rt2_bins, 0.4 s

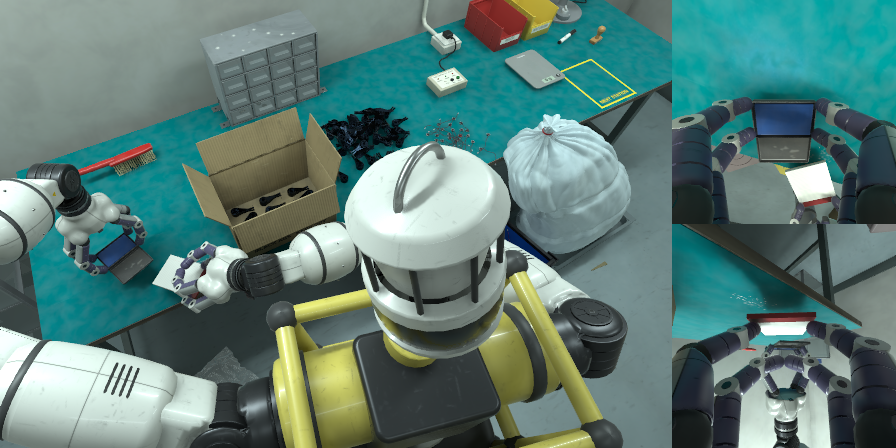R 507 473 117, 46 67 -59, -82 57 0, 75, tips 29 -51 234, 29 50 235, -29 12 224, -29 -12 224. L 658 696 104, 1 1 -100, 59 -81 0, 103, tips 29 64 234, 29 -65 234, -29 -64 234, -29 64 234. Camera -128 180 1252, 52 -12 -84, -23 -97 -1

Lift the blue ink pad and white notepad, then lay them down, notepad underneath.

0 110 112 124 129 128 126 179 128 128 128 128 128 128 128 128 128 128 128 128 115 90 127 128 128 180 143 128 128 128 128 128 128 128 128 128 128 128 128
